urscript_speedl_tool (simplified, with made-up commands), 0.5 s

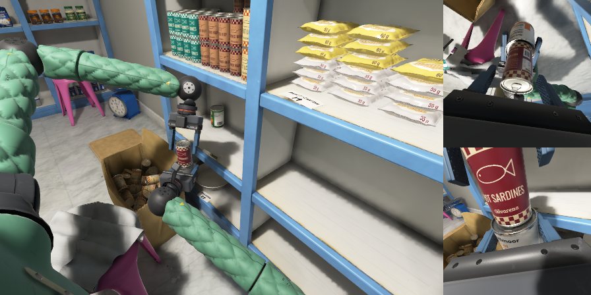R -140 562 700, 22 13 97, 97 0 -23, 67. L -143 468 687, -14 89 -43, 95 0 -31, 80. Camera 1080, -1 56 83, 100 1 0

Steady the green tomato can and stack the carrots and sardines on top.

right: speedl(in_tool([0.000, 0.000, 0.000, 0.00, 0.00, 0.00]), a=5)
right: rq_move(123)
left: speedl(in_tool([0.025, -0.022, -0.095, 0.02, 0.14, 0.05]), a=5)
left: rq_move(22)
